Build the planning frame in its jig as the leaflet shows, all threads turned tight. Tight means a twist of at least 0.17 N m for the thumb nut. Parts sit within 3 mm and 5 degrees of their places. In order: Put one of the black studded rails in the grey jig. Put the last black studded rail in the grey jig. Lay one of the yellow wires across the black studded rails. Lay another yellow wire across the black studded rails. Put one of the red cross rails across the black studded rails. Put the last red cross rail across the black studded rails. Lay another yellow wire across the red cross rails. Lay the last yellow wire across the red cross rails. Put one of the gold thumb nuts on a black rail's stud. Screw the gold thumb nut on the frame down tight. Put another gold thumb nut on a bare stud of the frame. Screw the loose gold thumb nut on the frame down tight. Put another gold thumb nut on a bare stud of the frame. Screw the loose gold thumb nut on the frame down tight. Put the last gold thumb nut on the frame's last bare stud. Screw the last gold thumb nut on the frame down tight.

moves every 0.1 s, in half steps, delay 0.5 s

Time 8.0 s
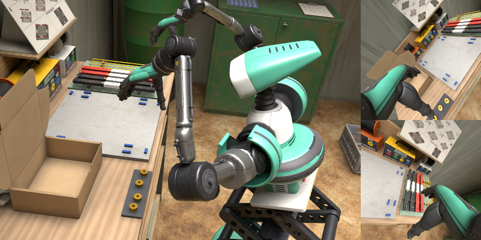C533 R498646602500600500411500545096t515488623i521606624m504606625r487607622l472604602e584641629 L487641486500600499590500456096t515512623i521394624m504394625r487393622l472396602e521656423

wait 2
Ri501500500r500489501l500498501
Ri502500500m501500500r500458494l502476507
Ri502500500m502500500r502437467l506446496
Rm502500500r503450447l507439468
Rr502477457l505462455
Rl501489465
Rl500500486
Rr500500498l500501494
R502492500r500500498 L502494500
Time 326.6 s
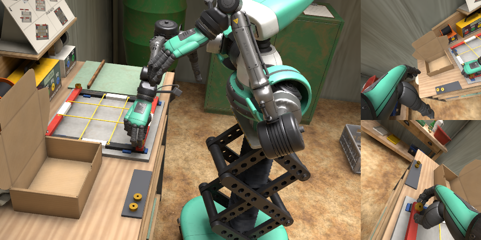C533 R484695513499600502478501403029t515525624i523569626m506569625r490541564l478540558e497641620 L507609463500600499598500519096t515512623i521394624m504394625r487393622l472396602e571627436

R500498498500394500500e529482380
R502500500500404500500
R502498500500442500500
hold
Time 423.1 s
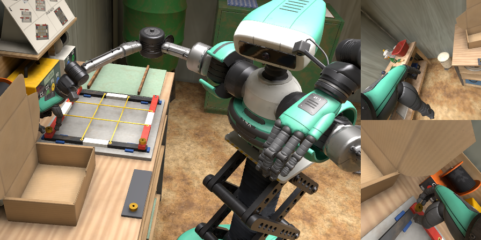C533 R405694520500600501407500463030t515524624i524569625m506569625r490540562l479539556e485639590 L560609392500600499580500560096t515512623i521394624m504394625r487393622l472396602e628627395

R500500498500420500500
R500500498500426500500
R500500500500438500500
R500500500500466500500
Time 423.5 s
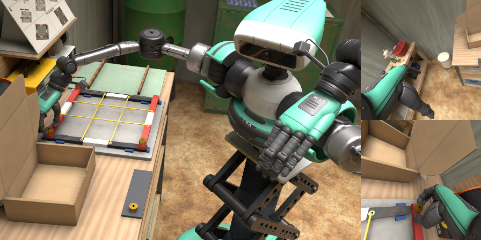C533 R404694520500600500447500415030t515524624i524569625m507570625r490540565l479539559e485640590 L560609392500600499580500560096t515512623i521394624m504394625r487393622l472396602e629627396

hold
hold
hold
hold
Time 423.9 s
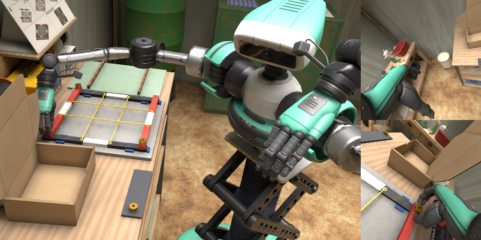C533 R404694520499600499501499400030t515524624i524569625m507570625r490540566l478539559e479643575 L559609392500600499580500560096t515512623i521394624m504394625r487393622l472396602e629627396

hold
R498500500
hold
hold
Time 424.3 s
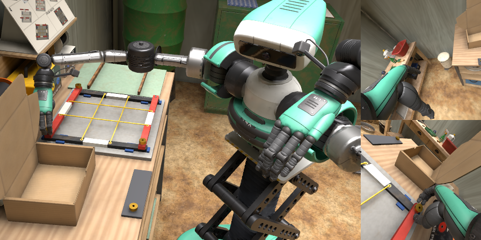C533 R404694520500600499510500401030t515524624i524569625m507570625r490540566l478539559e477644568 L560609392500600499580500560096t515512623i521394624m504394625r487393622l472396602e628627396

R502500502t500502500i500499500m500499500
R504500502500504500500t500505500i500496500m500495500
R502500502500510500500t500505500
R500498502500520500500t500505500i500496500m500495500
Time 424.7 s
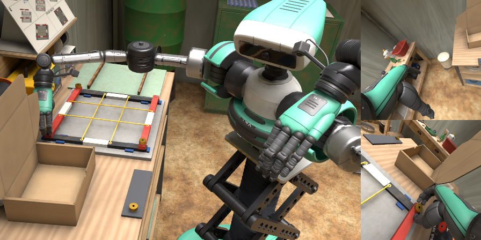C533 R404694520499600500510500401030t515524624i524569625m507570625r490540566l478539559e477644568 L559609392500600499580500560096t515512623i521394624m504394625r487393622l472396602e628627396

R500498502500548500500t500502500m499500500
R500500502500574500500t501509497i499496499m499495498r500500499l501500499
R502500502500584502500t502521493i498490497m499490496r500500497l501500497
R502500502498584502500t503529488i498485495m500486494
